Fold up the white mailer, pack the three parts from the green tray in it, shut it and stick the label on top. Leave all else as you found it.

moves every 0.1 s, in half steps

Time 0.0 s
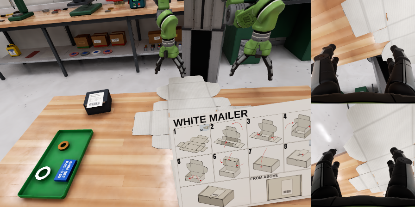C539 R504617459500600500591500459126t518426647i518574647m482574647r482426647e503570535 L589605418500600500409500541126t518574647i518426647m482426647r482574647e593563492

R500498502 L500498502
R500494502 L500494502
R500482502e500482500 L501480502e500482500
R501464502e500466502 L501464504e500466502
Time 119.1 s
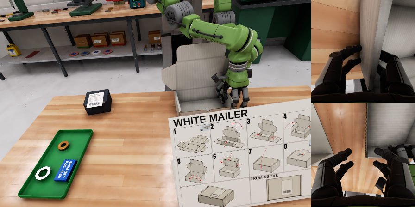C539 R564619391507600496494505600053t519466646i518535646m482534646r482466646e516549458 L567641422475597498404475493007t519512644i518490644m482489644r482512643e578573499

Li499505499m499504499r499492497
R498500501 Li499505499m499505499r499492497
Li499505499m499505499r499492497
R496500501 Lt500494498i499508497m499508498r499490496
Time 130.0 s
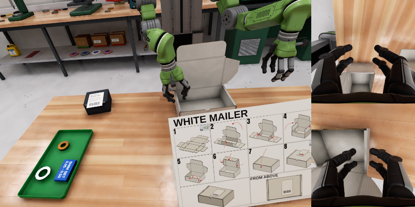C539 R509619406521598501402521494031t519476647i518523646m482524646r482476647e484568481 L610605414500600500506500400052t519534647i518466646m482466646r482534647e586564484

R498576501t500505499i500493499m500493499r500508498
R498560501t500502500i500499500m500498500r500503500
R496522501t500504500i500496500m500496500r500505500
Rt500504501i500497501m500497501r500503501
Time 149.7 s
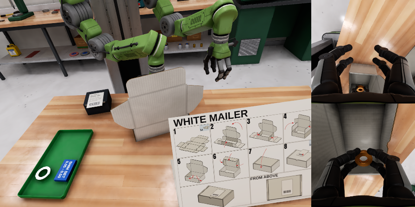C539 R491618401499600500471500596014t520487645i518517645m482524646r482478646e430569445 L553605424500600501538501407052t519534647i518466646m482466646r482534647e510565484

R558538517
R531560510
R512574503
R502574500
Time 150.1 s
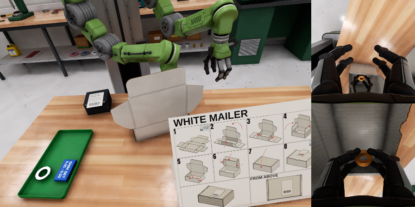C539 R500630403499600500471500596014t520487645i518517645m482524646r482478646e435570444 L553605424500600501538501407052t519534647i518466646m482466646r482534647e510565484

R498566500
R498554500
R498540500
R498520501
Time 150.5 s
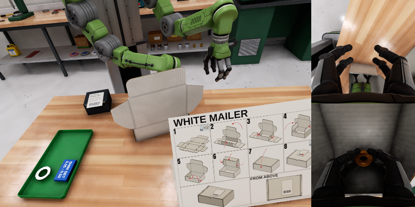C539 R500642403500600500471500596014t520487645i518517645m482524646r482478646e435571444 L553605424500600501538501407052t519534647i518466646m482466646r482534647e510565484

R498506501
hold
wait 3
R498498500
R496498499
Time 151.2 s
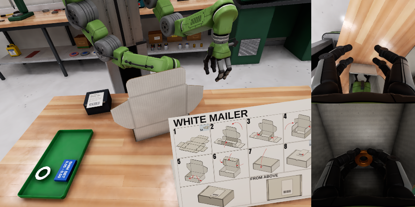C539 R500643403500600500471500596014t520487645i518517645m482524646r482478646e435571444 L553605424500600501538501407052t519534647i518466646m482466646r482534647e510565484

hold
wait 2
Rt499511495i500482493m500478492r500521492
Rt499500499i500494498m500488497r500510497
Rt499488501i500507501m500500499r500498500
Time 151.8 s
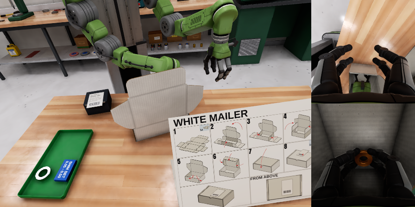C539 R500643403500600500471500596016t520485645i518517645m482524646r482477646e435571444 L553605424500600501538501407052t519534647i518466646m482466646r482534647e510565484

Rt499484501i500512501m500505500r500493500
Rt499485501i500514501m500506500r500494500
Rt499492501m500505501r500494501
R498500501t499498500i500504500m500502500r500498500
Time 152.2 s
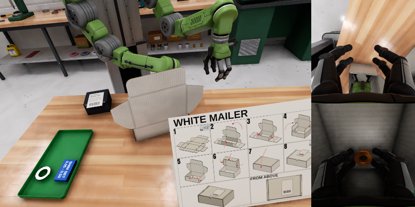C539 R500643403500600500471500596045t519470647i518530646m482530647r482470647e435571444 L553605424500600501538501407052t519534647i518466646m482466646r482534647e510565484

Ri500500501
Rt500501500i500499500
hold
Ri500499500
hold
Ri500498500
R498476500
R498432500
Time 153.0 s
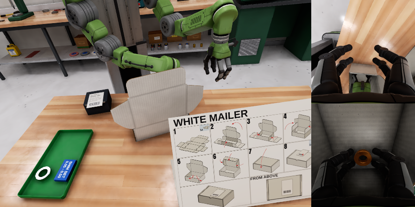C539 R500642403500600500471500596042t518471647i518529646m482530646r482470646e435571444 L553605424500600501538501407052t519534647i518466646m482466646r482534647e510565483

R496404501
R492400500i500501500
R476414496t500494500i500507500m500506500r500494500
R455436489500502502500t500490500i500510500m500509500r500491500
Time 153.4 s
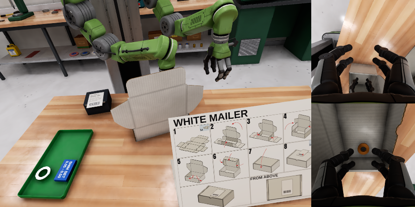C539 R498622402501600500471501596044t518470647i518530646m482530646r482470646e433569445 L553605424500600501538501407052t519534647i518466646m482466646r482534647e510565484

R430462482501506502500i500509500
R409482477502506500500t500495500
R397494474500506500500
R393500473500506502500
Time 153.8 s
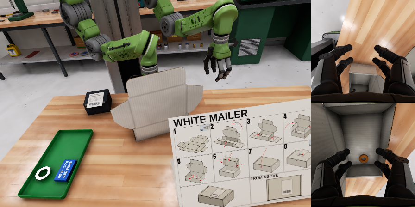C539 R481617397501600500475500597061t518461647i518538646m482538646r482462646e423570448 L553605424500600501538501407052t519534647i518466646m482466646r482534647e510565483

R394502471500506502500
R394502471500506502500
R393502473500508502500
R393502473500508502500
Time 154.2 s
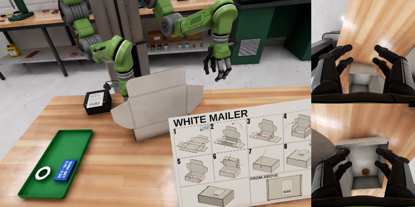C539 R458617391501600500480501598061t518461647i518539646m482538646r482462646e414571453 L553605424500600501538501407052t519534647i518466646m482466646r482534647e510565483

R393502473500506502500
R394502471500506502500
R396502470500506502500
R397504466500506502500
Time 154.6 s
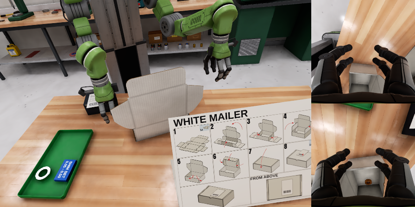C539 R436618385501600500484500599061t518461647i518539646m482538646r482462646e410571456 L553605424500600501538501407052t519534647i518466646m482466646r482534647e510565483

R401506459500508502500
R408510448500508502500
R414514439500508502500
R416516433500508502500
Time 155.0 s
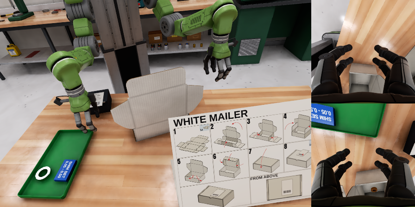C539 R419619376501600500489500599061t518461647i518539646m482538646r482462646e409571450 L553605424500600501538501407052t519534647i518466646m482466646r482534647e510565483

R417516430500508502500
R419516430500508502500
R419516430498508501500
R419516430498508501500
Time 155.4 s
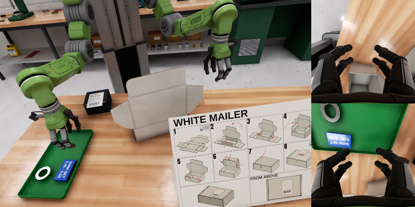C539 R399624359501600501496499600061t518461647i518539646m482538646r482462646e405569435 L553605424500600501538501407052t519534647i518466646m482466646r482534647e510565484

R419516430498508501500
R419516430498510501500
R419516430498510501500
R421514429498508501500
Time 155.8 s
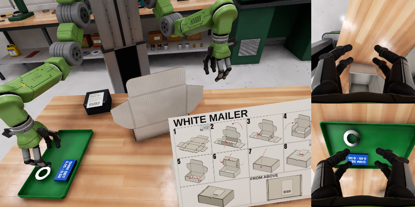C539 R382627344501600501503499600061t518461647i518539646m482538646r482462646e398563419 L553605424500600501538500407052t519534647i518466646m482466646r482534647e510565484

R439510446498506501500
R469502474
hold
R501496502
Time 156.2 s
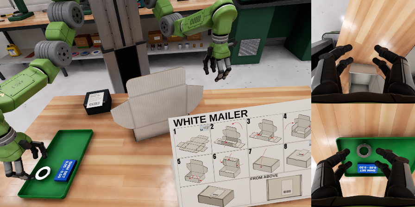C539 R374629337501600500505500600061t518461647i518539646m482538646r482462646e394559411 L552605423500600501538501407052t519534647i518466646m482466646r482534647e510565484

hold
R501512502
R502536500
R502548500
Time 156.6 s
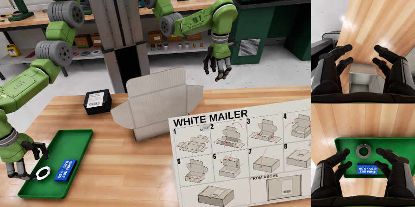C539 R374632337500600500505500600061t518461647i518539646m482538646r482462646e394559411 L553605424500600501538501407052t519534647i518466646m482466646r482534647e510565484

R502546500
R500538502
R501532504
R501522504
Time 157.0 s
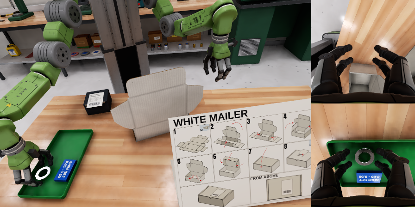C539 R374641337500600500505500600061t518461647i518539646m482538646r482462646e393558409 L553605424500600501538501407052t519534647i518466646m482466646r482534647e510565484

hold
R500500502
Rt500503500i500497500m500497500r500503500
Rt500505500i500495500m500495500r500505500
Rt500505500
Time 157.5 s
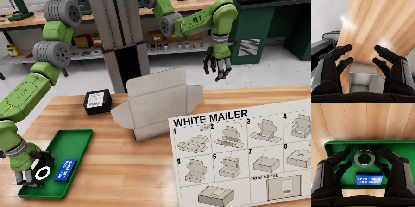C539 R374643337500600500505500600058t518463647i518538646m482536646r482464646e393558408 L553605424500600501538501407052t519534647i518466646m482466646r482534647e510565484

Rt500505500i500495500m500495500r500505500
Rt500505500i500495500m500496500r500505500
Rt500505500i500495500m500495500r500505500
Rt500505500i500495500r500505500
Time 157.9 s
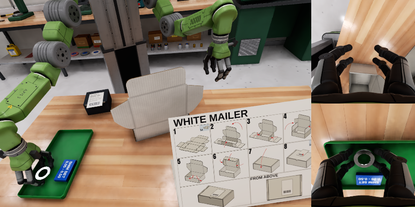C539 R374643337500600500505500600047t518469647i518533646m482532646r482469646e393558408 L553605424500600501538501407052t519534647i518466646m482466646r482534647e510565484

Rt500505500i500495500m500501500r500505500
Rt500505500i500495500r500505500
Rt500505500i500495500r500499500
Rt500505500i500495500r500499500
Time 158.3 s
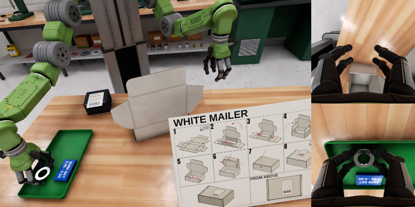C539 R374643337500600500505500600037t518475647i518529646m482532646r482473646e393558408 L553605424500600501538501407052t519534647i518466646m482466646r482534647e510565484

Rt500501500i500499500r500501500
Rt500507498i500490498m500490499r500511498
R501500502t500513495i500482494m500481495r500520494
Rm500482496r500518495
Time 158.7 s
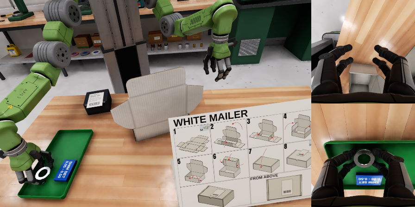C539 R374643337500600500505500600034t518477647i518527646m482531646r482474646e393558408 L553605424500600501538501407052t519534647i518466646m482466646r482534647e510565484

Rt500511496i500483495
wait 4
R503498503
hold
hold
hold
